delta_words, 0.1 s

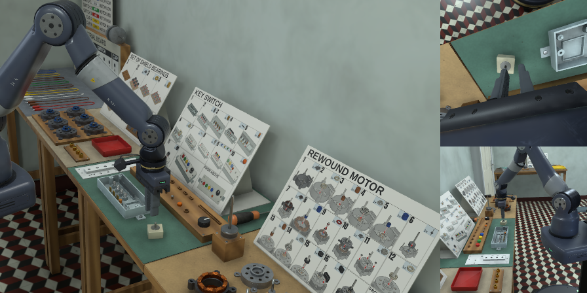R -132 675 1155, 0 100 0, -54 0 84, 20. Base. Camera 747, 3 38 92, 100 -8 0

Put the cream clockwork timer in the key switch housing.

R right 13 down 10 near 14 tipaway 0 B500500500
